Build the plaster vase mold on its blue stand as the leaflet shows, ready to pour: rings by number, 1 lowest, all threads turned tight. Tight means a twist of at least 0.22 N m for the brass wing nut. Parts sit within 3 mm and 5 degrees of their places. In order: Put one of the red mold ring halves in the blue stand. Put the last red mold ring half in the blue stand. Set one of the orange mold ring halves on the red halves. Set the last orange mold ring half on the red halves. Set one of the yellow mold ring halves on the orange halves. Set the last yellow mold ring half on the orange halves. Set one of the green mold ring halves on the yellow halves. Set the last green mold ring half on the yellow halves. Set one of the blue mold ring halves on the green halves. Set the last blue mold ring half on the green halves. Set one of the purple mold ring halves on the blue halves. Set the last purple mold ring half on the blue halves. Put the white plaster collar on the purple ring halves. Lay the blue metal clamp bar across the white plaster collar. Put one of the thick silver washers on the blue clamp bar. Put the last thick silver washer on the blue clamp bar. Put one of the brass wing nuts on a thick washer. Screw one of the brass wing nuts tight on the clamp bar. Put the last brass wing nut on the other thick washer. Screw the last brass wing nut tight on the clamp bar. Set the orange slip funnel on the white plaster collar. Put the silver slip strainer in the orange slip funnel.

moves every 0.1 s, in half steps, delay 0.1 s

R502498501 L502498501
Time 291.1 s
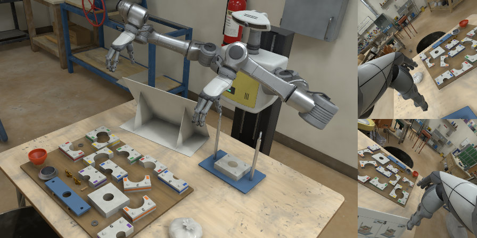C532 R445655606500600500431500428104t509490633i525612635m507613635r489613631e456646700 L535658512500600500569500573104t509510633i525388635m506387635r489387631e631645507

hold
Rr500489501
Rr499455493
Ri501500500r499437468
Rr500448443
Rr500477450
Rr501496474
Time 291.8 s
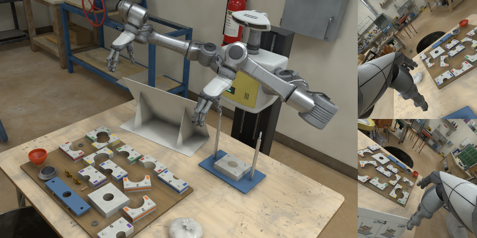C532 R445655606500600500431500428104t509490633i526612635m507613635r488544586e456646700 L535658512500600500569500573104t509510633i525388635m506387635r489387631e631645507

Rr501500492
Rr501500498
R504494502 L504494502
R504484502e500488496 L504484502e498488499
R502468501e500472496 L502470501e498474499
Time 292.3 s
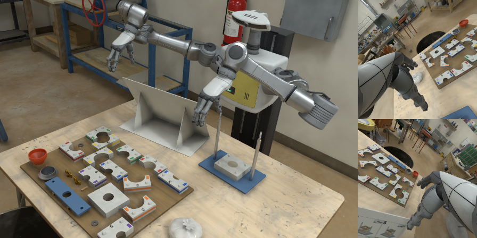C532 R445654606500600500431500428104t509490633i526612635m507613635r489543571e456645700 L535657512500600500569500573104t509510633i525388635m506387635r489387631e631644507

R502454501e499462493 L502456501e496462500
R504450502e499460493 L504450502e496460500
R504454500e499462493 L504454502e496462500
R504462500e498464495 L502462501e496466498
R502460501e498462495 L503460499e496462498
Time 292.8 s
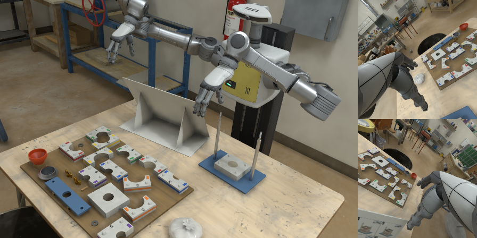C532 R445643606500600500431500428104t509490633i526612635m507613635r489543571e456634699 L535646513500600500569500573104t509510633i525388635m506387635r489387631e630633508

R502452501e500456496 L502452501e498456499
R502452501e498458495 L504452502e497458501
R504456502e498462495 L504458502e496462500
R504458502e498462495 L502458501e496462498
R503456499e499458497 L502456501e496458498
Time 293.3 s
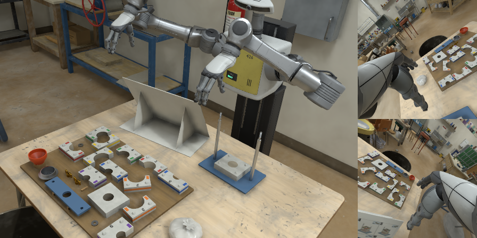C532 R445632606500600500431500428104t509490633i526612635m507613635r489543571e456623699 L535635512500600500569500573104t509510633i525388635m506387635r489387631e630622508

R502454501e499456497 L502454501e498456499
R504458502e499458497 L502460501e498460499
R504472502e498468499 L504472502e499470497
R502486501 L504486502
hold
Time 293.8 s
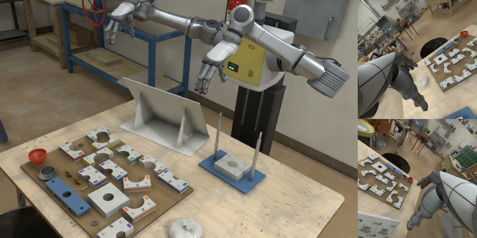C532 R446623606500600500431500428104t509490633i526612635m507613635r489543571e456614700 L535626513500600500569500573104t509510633i525388635m506387635r489387631e631613507

hold
hold
hold
hold
R504498500
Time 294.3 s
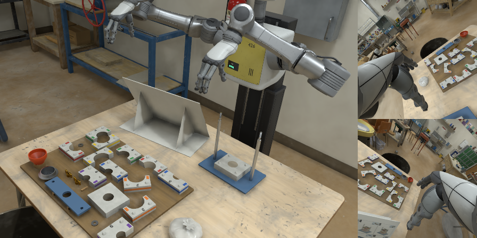C532 R445623606500600500431500428104t509490633i526612635m507613635r489543571e456614700 L535626513500600500569500573104t509510633i525388635m506387635r489387631e631613507

R506500496496500498500
R508504493493502497500e501502503
R511506490487502494500e502502510
R516506485484502492500e502504514
R522508482479504488500e502506514
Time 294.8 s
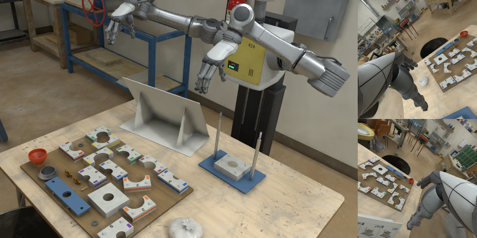C532 R447624604503600494430498428104t509490633i526612635m507613635r489543571e456614702 L535626512500600500569500573104t509510633i525388635m506387635r489387631e631613507

R526512477475506482500e503508517
R532512475473506478500e504510524
R537512473468506474500e506510529
R543508474464508468500e509506533
R548506474463510462500e510506536
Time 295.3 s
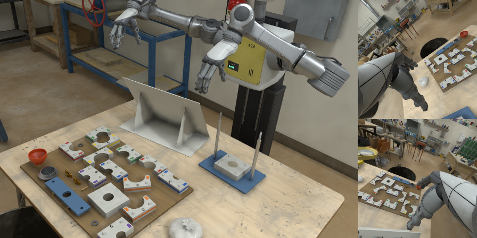C532 R455627596520593470426495433104t509490633i526612635m506613635r489543571e458616710 L535626512500600500569500573104t509510633i525388635m506387635r489387631e631613507

R553500477460512454500e512506541
R556496480459514447500e512508539
R556488485457516437500e515506543
R554478488455518428500e518500542
R550460493454522416500e519498540
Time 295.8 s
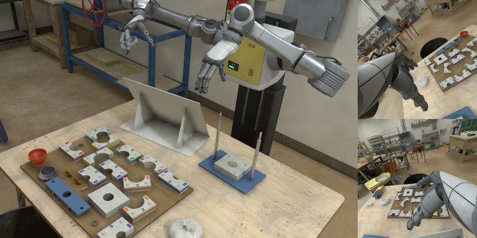C532 R470625589550559437418509443104t509490633i526612635m506613635r489543571e462616721 L535626513500600500569500573104t509510633i525388635m506387635r489387631e631613507

R542440496453524398500e517498535
R529422499454526383500e514496527
R513408502456524373500e510496516 L503498499
R496404503459520368500e504500506
R481408502463516363500e500500496
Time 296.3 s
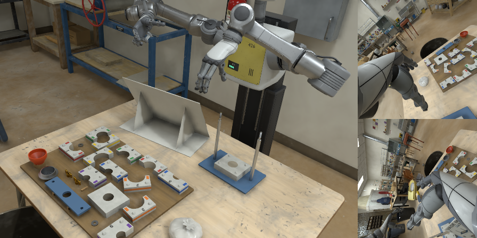C532 R477603587548473417442562447104t509490633i526612635m506613635r489543571e466613728 L535626512500600500569500573104t509510633i525388635m506387635r489387631e631613507

R472416502467512360500e494500488
R465426503470508359500e492500485
R461436503470502359500e490500480
R454450503469500357500e488502479
R448462502466500353500e488500474
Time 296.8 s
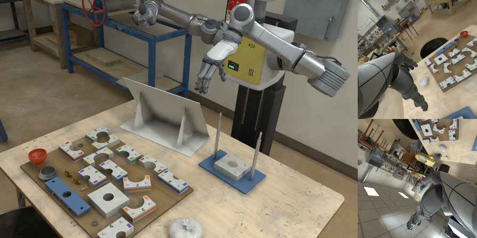C532 R464582588472434430529563428104t509490633i526612635m506613635r489543571e465612725 L535626512500600500569500573104t509510633i525388635m506387635r489387631e631613507

R440474500465504350500e488496474
R433486501463508350500e487496472
R432502503464514357500e486498469
R436516505468520367500e487494472
R441530507473524381500
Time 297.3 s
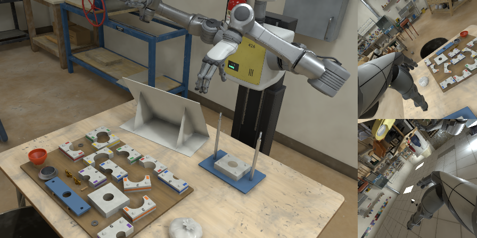C532 R444581589415499448550470419104t509490633i526612635m506613635r489543571e463610719 L535626512500600500569500573104t509510633i525388635m506387635r489387631e631613507

R454540509478528392500
R466550511486530403500
R481556511494528411500
R491560514498528420500
R500562518506528427500
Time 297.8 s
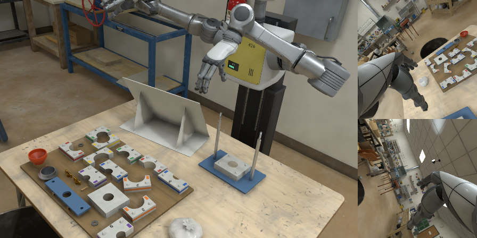C532 R434597592435567463483440422104t509490633i526612635m506613635r489543571e461608714 L535626512500600500569500573104t509510633i525388635m506387635r489387631e631613507

R508560520511526434500e491500473
R514556522514524442500e490504471
R517552524517520450500e491502476
R519546525520516458500e492502479
R521538526521512466500e494500480
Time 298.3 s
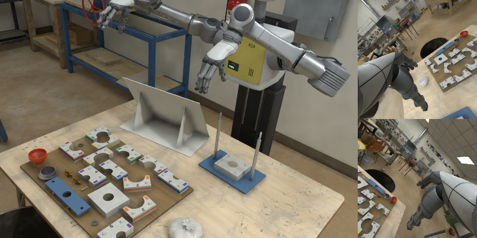C532 R438614598474595482441469425104t509490633i526612635m506613635r489543571e459608709 L535626512500600500569500573104t509510633i525388635m506387635r489387631e631613507

R521532526519510469500e495500482
R521524521517506475500e494502484
R520518518514504480500e494504484
R515514514511504485500
R513508510510502489500
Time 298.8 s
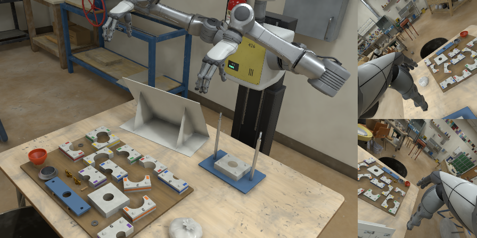C532 R444622605496600497432495427104t509490633i526612635m506613635r489543571e459608707 L535626512500600500569500573104t509510633i525388635m506387635r489387631e631613507

R508502506
hold
hold
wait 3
R504496502
hold
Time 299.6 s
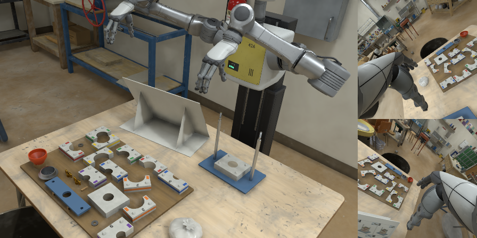C532 R445623606500600500431500427104t509490633i526612635m506613635r489543571e459608707 L535626512500600500569500573104t509510633i525388635m506387635r489387631e631613507

hold
R504498502
B501498503
B503494511
B505488523
B508482535
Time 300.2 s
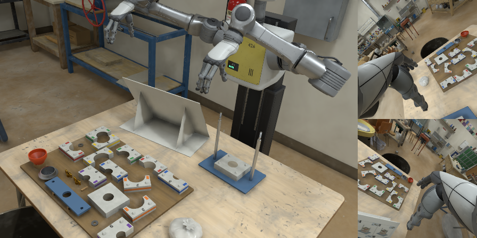C532 R445622603500600500433500426104t509490633i526612635m506613635r489543571e455608703 L537626511500600500567500574104t509510633i525388635m506387635r489387631e633613509

B511476546
B514471555
B516467563
B518464570
B520462576
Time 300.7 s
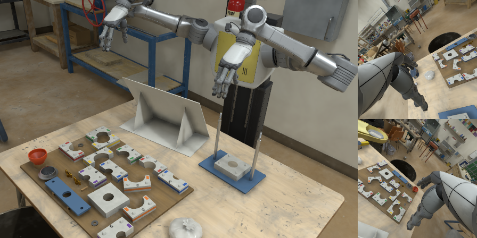C532 R443623577500600500448500414104t509490633i526612635m506613635r489543571e432608675 L550626505500600500552500586104t509510633i525388635m506387635r489387631e647613522

B521460580
B521459581
B521458581
B520460578
B520462575
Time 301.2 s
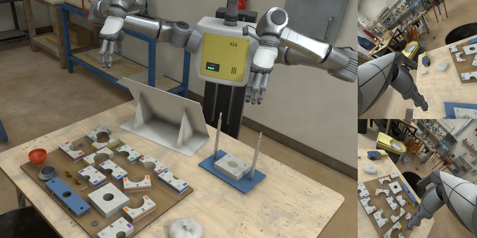C532 R450623539500600500475500403104t509490633i526612635m506613635r489543571e412608629 L573626500500600500525500597104t509510633i525388635m506387635r489387631e661613545

B518465569
B516468562
B513473553
B510478543
B507483532
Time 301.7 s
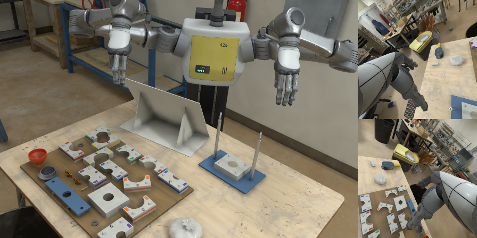C532 R463623510500600500498500400104t509490633i526612635m506613635r489543571e405608592 L592626501500600500502500600104t509510633i525388635m506387635r489387631e667613563

B505489520
B502495509
hold
hold
hold
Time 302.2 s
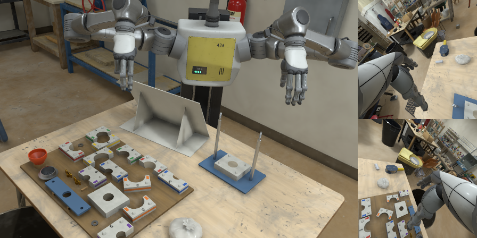C532 R466623505500600500503500400104t509490633i526612635m506613635r489543571e405608586 L596626502500600500497500600104t509510633i525388635m506387635r489387631e668613566

hold
hold
R472492518500490500500t501505501i500496501m500496500
R440488538500478500500t501509501i500493501m500493500
R412496554500466500500t502511500i500490500m500490500
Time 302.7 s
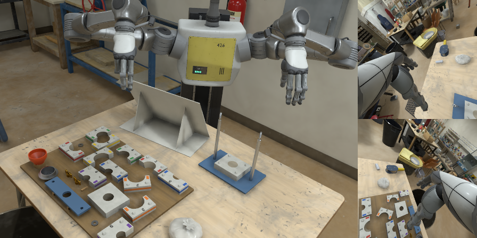C532 R463622507499600500507500400101t509493634i526609636m506610635r489543571e401607593 L596626502500600500497500600104t509510633i525388635m506387635r489387631e667613566

R402512557501456498500t502510500i500490500m500490500
R405534555501450498500t502509500i500491499m500490500
R415552548500448500500t502509500i500491500m500490500
R427568541500444500500t502510500i500490500m500489500
R439576535500442500500t502511500i500489500m500489500
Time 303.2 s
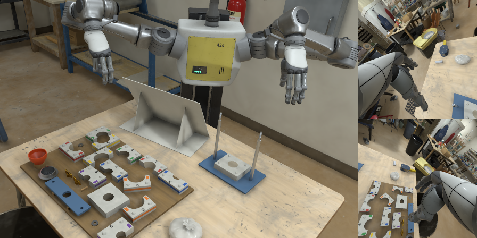C532 R439630520500600500548500412068t512509634i526593636m506594635r489543571e395603622 L596626502500600500497500600104t509510633i525388635m506387635r489387631e667613566

R447582532500440500500t502510500i500489500m500489500
R453584529500440500500t502509500i500489500m500489500
R456584528500438500500t500502500i500495500m500495500
R457586526502438501500t500502500i500496500m500496500
R458586527502438501500t500502500
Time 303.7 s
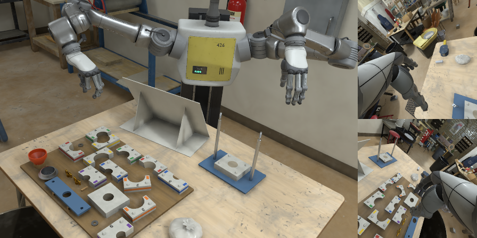C532 R426653528500600499587499450042t514521634i526579636m506579635r489543571e394604624 L596626502500600500497500600104t509510633i525388635m506387635r489387631e667613566

R459586525502436501500t500499500i500499500m500499500
R458586527502436501500t500506499i499496499m500496499r500500499
R458588527502438501500t500501500i499500500m500499500r500501500e497544450
R458588527501438503500t500502500i500499500m500499500r500501500
R458588527501438503500i501502500m500502500r500500501
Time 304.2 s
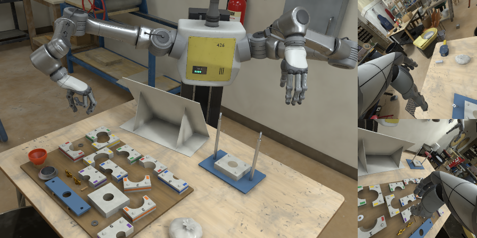C532 R414676534502600499600498504036t514524634i525576635m506576635r489544571e393614614 L596626502500600500497500600104t509510633i525388635m506387635r489387631e667613566

R456592528503440504500
R454592527503442504500i500501500
R453596529501444503500
R452600530501446503500
R455604530500450504500
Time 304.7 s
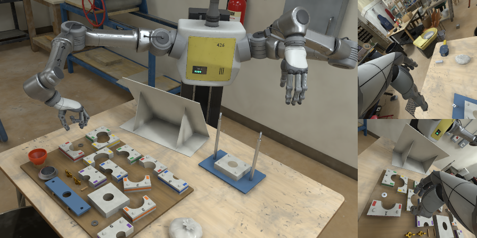C532 R402701541502600500584499554037t514524634i526577635m506578635r489544572e393628605 L596626502500600500497500600104t509510633i525388635m506387635r489387631e667613566

R459604525500456504500e506556469
R472592518500472504500e509548471
R486572511500486504500
R496540505
hold
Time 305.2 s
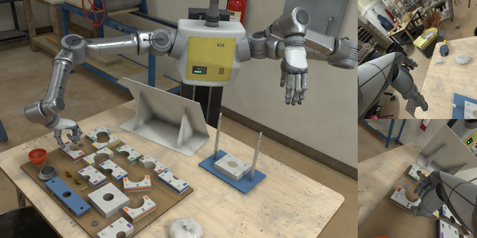C532 R394724546501600500567499574037t514524634i526577635m506578635r489544572e395638601 L596626502500600500497500600104t509510633i525388635m506387635r489387631e668613566

hold
hold
hold
hold
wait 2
R502496501
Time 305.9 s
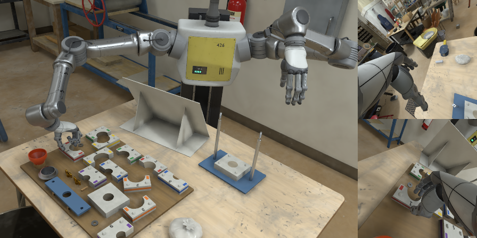C532 R393725545500600500567500574037t514524634i526577635m506578635r489544572e395638601 L596626502500600500497500600104t509510633i525388635m506387635r489387631e667613566

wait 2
R504498502
R501508503
R498526504500498500500
R496538503
R499538502
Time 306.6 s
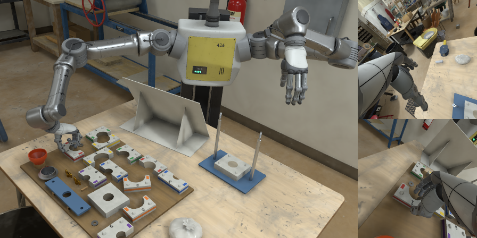C532 R393730546500600500567500575037t514524634i526577635m506578635r489544572e395642599 L596626502500600500497500600104t509510633i525388635m506387635r489387631e667613566

R502526501
hold
hold
Rt500501500i500499500m500499500
R501498503t501504500i500495500m500496500
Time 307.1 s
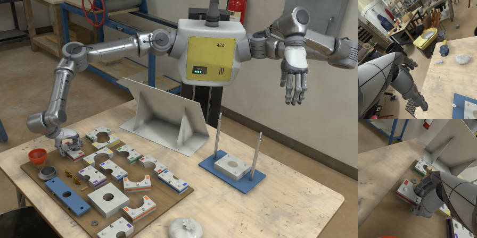C532 R393733545500600500567500575037t514524634i526577635m506578635r489544572e396644598 L596626502500600500497500600104t509510633i525388635m506387635r489387631e668613566

hold
Rt501504500i500495500m500496500
Rt500503500i500501500m500501500
Rt500500501
Rt500506499i499496499m500497499r500500499
Rt501514496i499491498m500492498r500500497
Rt502520494i499488497m500489497
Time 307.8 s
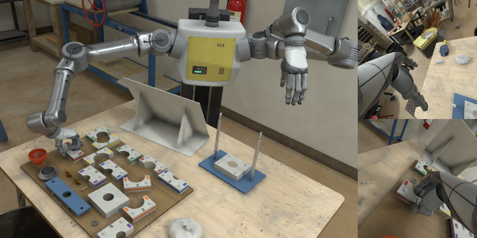C532 R393733545500600500567500575028t515529634i525573635m506574635r489544571e396644598 L596626502500600500497500600104t509510633i525388635m506387635r489387631e667613566

Rt501519494r500500497
Rt501520494i499489497m500490497r500500497
Rt501520494r500500497
Rt501519494r500500497
R504492502t501520494r500501497
